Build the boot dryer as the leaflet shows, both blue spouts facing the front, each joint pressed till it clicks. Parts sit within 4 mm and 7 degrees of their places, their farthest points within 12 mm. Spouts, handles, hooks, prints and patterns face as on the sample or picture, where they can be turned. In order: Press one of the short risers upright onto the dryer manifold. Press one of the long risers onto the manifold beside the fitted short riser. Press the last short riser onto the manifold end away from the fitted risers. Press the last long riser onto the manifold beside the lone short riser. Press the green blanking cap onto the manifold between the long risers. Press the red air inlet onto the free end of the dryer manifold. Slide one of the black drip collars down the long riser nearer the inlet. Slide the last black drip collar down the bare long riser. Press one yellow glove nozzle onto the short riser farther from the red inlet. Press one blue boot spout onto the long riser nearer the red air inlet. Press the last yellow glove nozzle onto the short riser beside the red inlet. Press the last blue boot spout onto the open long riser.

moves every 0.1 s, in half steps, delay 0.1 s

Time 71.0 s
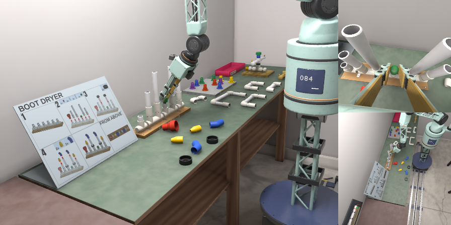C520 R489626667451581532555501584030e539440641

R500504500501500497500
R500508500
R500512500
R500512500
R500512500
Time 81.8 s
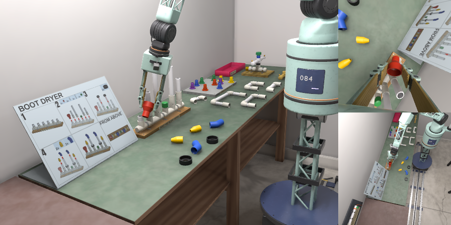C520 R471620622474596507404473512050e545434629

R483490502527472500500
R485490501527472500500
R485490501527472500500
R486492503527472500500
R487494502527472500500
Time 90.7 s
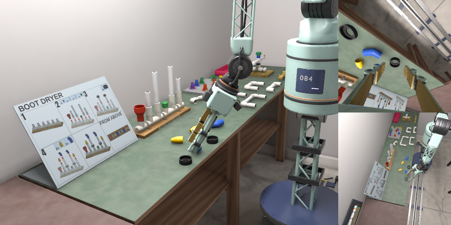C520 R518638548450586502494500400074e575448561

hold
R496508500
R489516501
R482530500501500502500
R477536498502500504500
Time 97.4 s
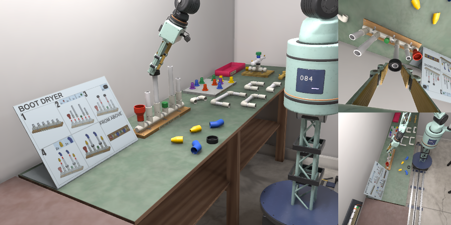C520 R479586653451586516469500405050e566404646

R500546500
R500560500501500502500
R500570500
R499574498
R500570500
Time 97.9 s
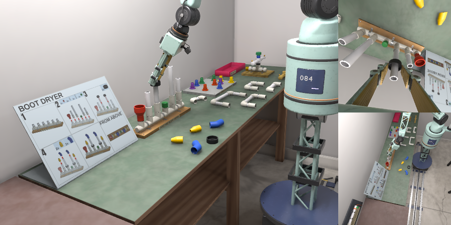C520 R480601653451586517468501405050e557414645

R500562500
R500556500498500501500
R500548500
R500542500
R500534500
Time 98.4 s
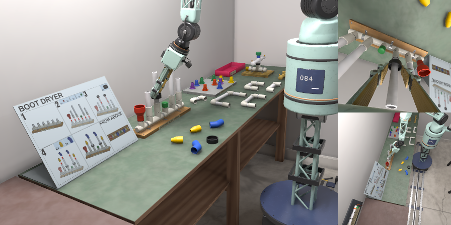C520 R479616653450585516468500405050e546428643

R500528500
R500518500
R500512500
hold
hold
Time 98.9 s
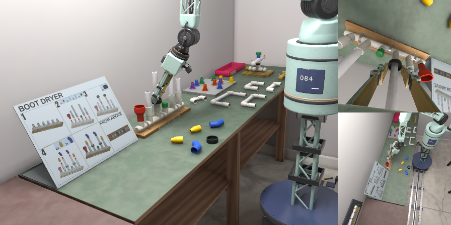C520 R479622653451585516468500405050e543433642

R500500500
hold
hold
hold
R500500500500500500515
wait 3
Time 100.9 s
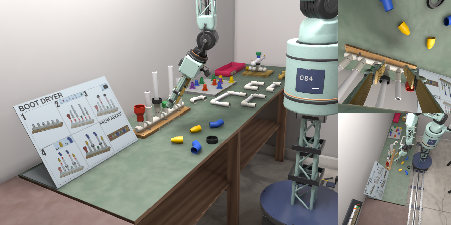C520 R502623633453586517464499407074e548433621

R579524426
R580522428502496495500
R581520425503494496500
R581518425
R582514427501496497500
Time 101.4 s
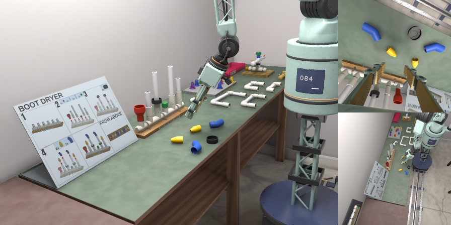C520 R523629613454587517467501406074e556438596

R580514428500494500500
R574512433
R566512440499498503500
R554514452499500503500
R542518463499502503500
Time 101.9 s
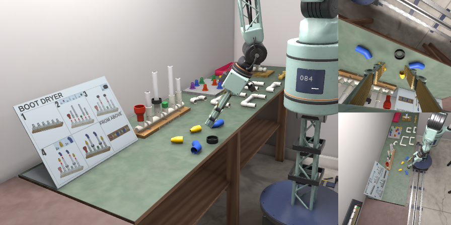C520 R543633595452586516470501405074e571443570

R520520478
R506522490
R499516498499500498500
R498506501
hold
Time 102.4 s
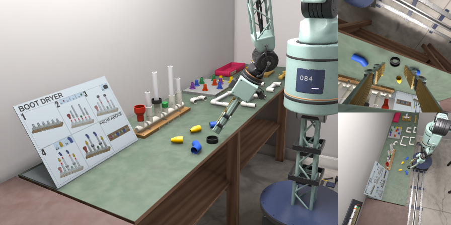C520 R549638590451586517468500405074e575449560

hold
R496506500
R490514503
R483528506
R479538506
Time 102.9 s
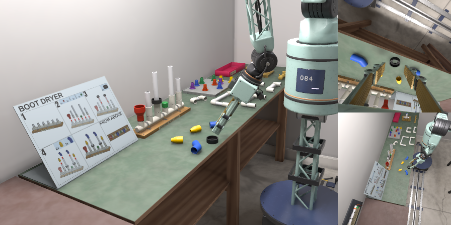C520 R548639590451586516469500405074e574450561

R479540506
R479536506
R483530506
R487524505498500501472
R492516502
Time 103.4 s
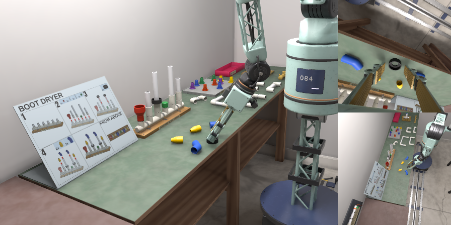C520 R542648592452586517468500405074e566460562

R495510503
R496506502
hold
hold
R498488501500500500495
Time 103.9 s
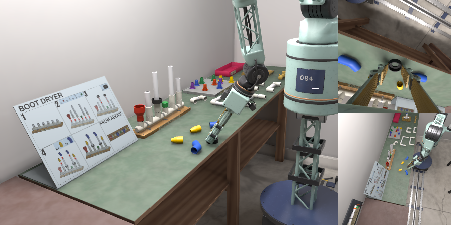C520 R541651592451586516468500405050e564463563

R496474504
R491456518504502500500
R482444536509504500500
R472434555511508499500
R465432567510512497500
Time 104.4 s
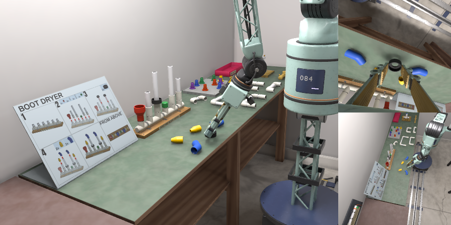C520 R539642596451585519468502405050e565454567

R461434574508514498500
R460434576507514501500
R458432577505514502500
R460432576504516503500
R459432574502516504500
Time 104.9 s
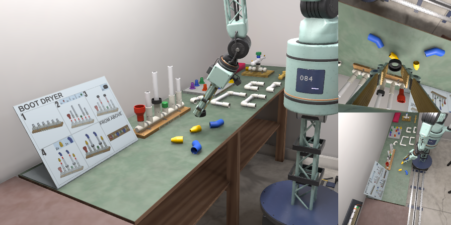C520 R529624615455585528458507410050e562435589

R459432574502516504500
R458432577502516504500
R458434577502516504500
R460434576501516506500
R460434576501516506500
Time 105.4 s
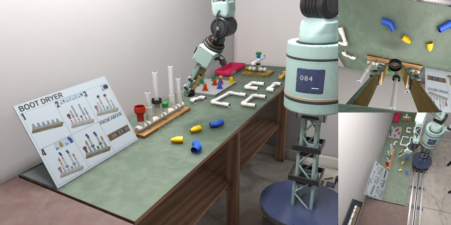C520 R519606636458585533446506416050e564417612

R460432576501514506500
R460434576500514504500
R461438578498516505500
R460440581498514505500
R462444580498514505500
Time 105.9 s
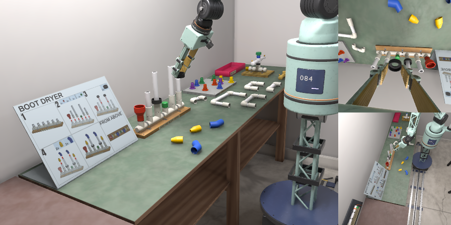C520 R509589656460584537435502424050e570404633

R466450575499512503500
R470460569498510501500
R475474562497510499500
R479490551499508498500
R486506539499506498500
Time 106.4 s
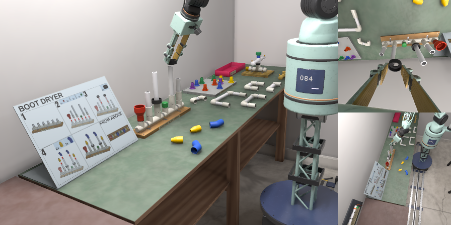C520 R500577676463585538427499432050e575396650

R492516524502502499500
R496518511502500499500
R500510500
hold
hold
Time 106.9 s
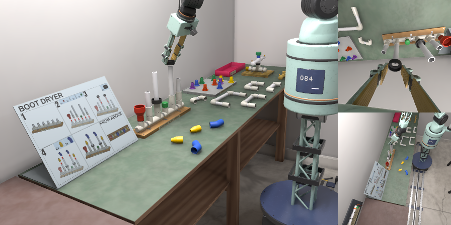C520 R498580681465586539425500433050e572399653

R500500500
hold
R500506500
R501510502
R501512502
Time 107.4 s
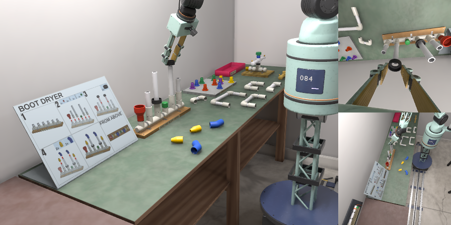C520 R498581681466586539425500433050e572399653

R500512500
R500510500
R500510500
R500510500
R500510500
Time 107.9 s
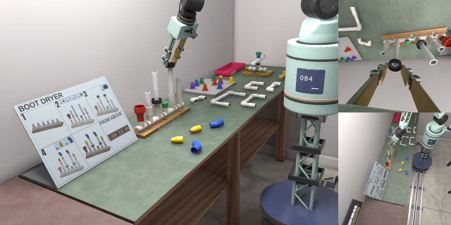C520 R498584681466586539425500433050e569401653

hold
R500504500
R500500500
hold
R500502500
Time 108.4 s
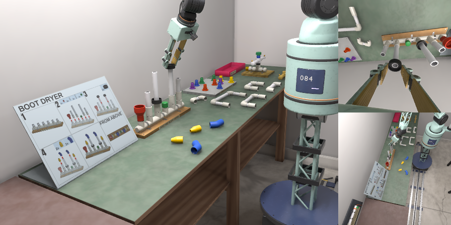C520 R498585681465586539425500433050e568402653

R500508500
R500518500
R500532500
R500546500
R500562500
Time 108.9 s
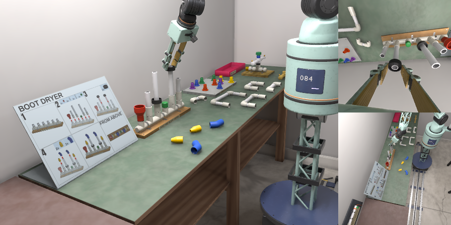C520 R498589681466586539425500433050e565405652

R500572500500502500500
R499572498
R499568498
R500562500
R500556500
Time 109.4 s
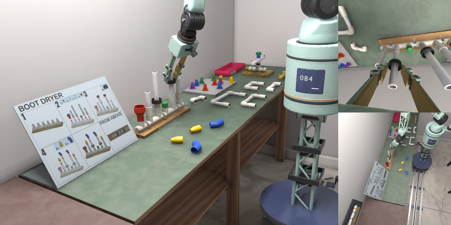C520 R498607681466585540425501434050e552419650

R500548500
R500540500
R500534500
R500526500
R500520500
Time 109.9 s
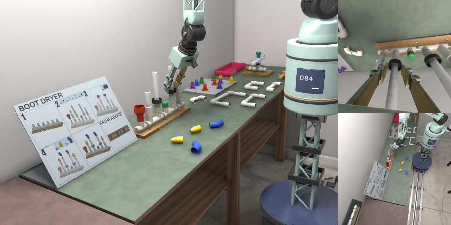C520 R498619681466585539425500434050e544430650

R500512500
R500506500
hold
hold
R500500500
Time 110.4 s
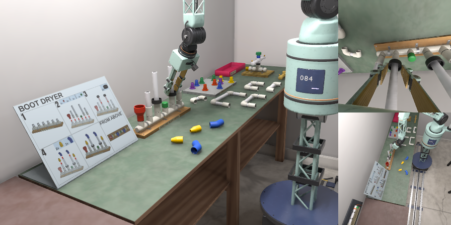C520 R498621681466586539425500434050e542432650

hold
hold
hold
R500500500500500500517
hold
hold
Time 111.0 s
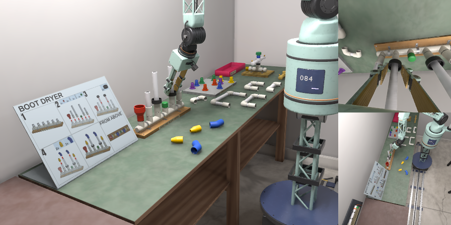C520 R498621681466586539425500434050e542432650

hold
hold
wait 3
R504492496500502500500
R508484489500506500500
R510484484502514499500
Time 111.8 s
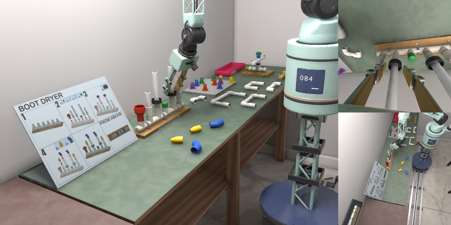C520 R499621681466586539424500435067e543432649

R510492479502524499500
R508504476504532498500
R509508473504536498500
R508514467504538500500
R509516464504538500491
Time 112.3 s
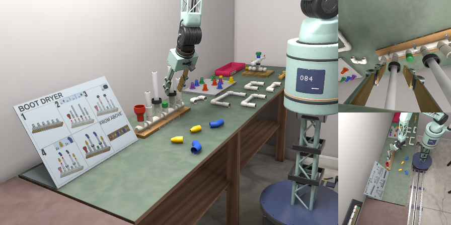C520 R501620675476585547412501453067e544432640

R512518458504538498500
R514520453504538498488
R515520445504538498500
R517522440503538501500
R516520438503538501500
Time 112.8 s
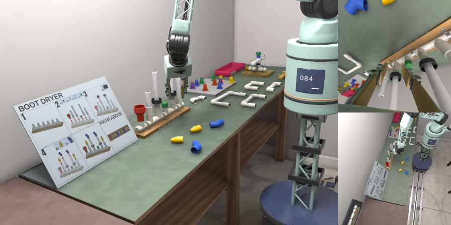C520 R504624663495583555401503486055e541441626

R518518435502538499500
R517518431502538499500
R518516430502538499500
R518516430502538499500
R518514430502538499500
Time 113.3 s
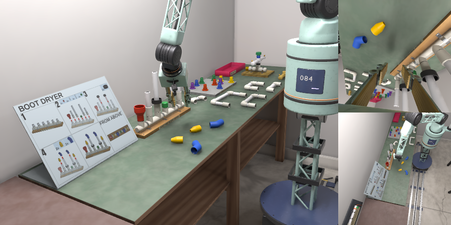C520 R508629646514582556402502521055e540451614

R518514433499538498500
R515512436500540500500
R514510444500540500500
R512510449502540499500
R511510454501540497500
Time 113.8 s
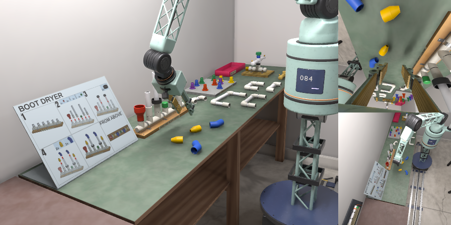C520 R513632628533580550416501554055e538461607

R510512461499538498500
R507512470500536500500
R507512478500534500500
R504514487500528500500
R504514494500522500500
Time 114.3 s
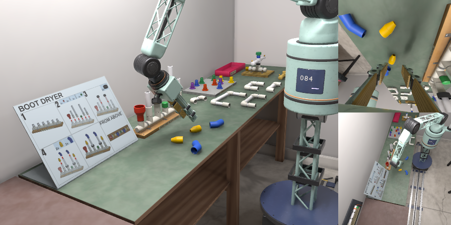C520 R515635617548579538438500578055e534469608

R505516497500516500500
R505518502499510498500
R504512504
hold
hold
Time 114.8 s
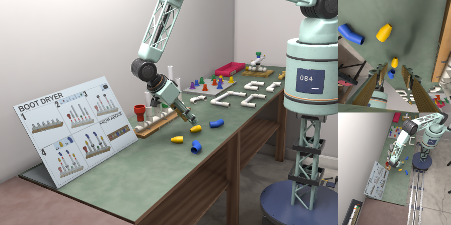C520 R516639616553578532448500585055e531473611

hold
R504506503
R510514506
R519526511501500502500
R523532515501502502500
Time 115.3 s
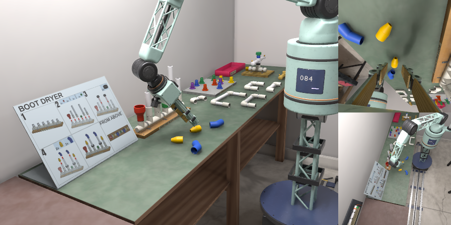C520 R517640617553579532448500585055e531473611

R525536514
R523534515
R520528512
R513522509498500501460
R510516506498500501460
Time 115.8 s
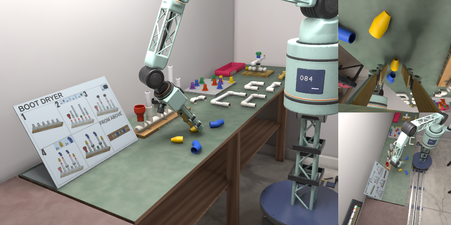C520 R523649620553579532449500586055e530477611

R506510504500500500460
R503504501500500500460
R500500500500500500461
hold
hold
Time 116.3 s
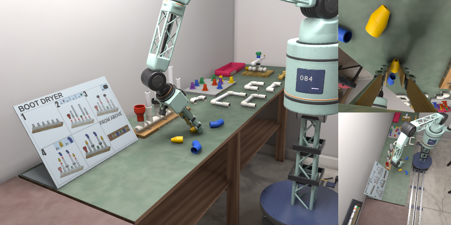C520 R525651621553579531449500586030e529478612

hold
hold
hold
R500488500499498503500
R499474503498496505500
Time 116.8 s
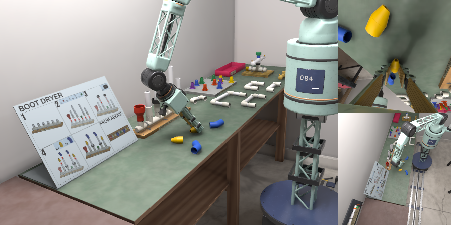C520 R525651621553579531449500586029e529478612

R496462511495494512500
R496462522491490518500
R493462535488486524500
R493462544485484528500
R491460554483486529500
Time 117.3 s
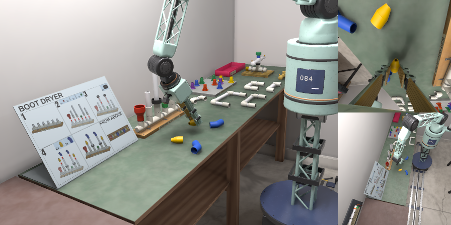C520 R524643626540587530443498582029e534461615

R491456563482488527500
R492450573480492526500
R492446582478496527500
R492444587479500529500
R493444589479502529500
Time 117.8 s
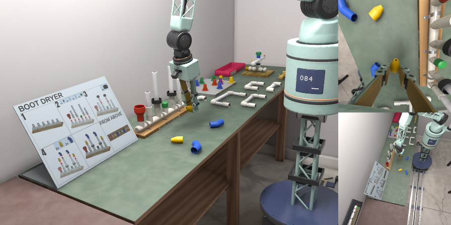C520 R522631643512598516436496577029e543434636

R492444587480504528500
R489444589480506528500
R488446587480506528500
R489448584481508530500
R486450579481508530500
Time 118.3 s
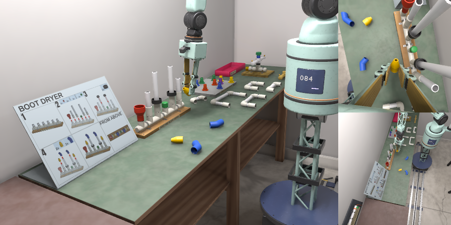C520 R520616666485599497440494580029e554416668

R482454576482508531500
R484460571480508531500
R482466565480508532500
R482472558480508531500
R481480550478506531500
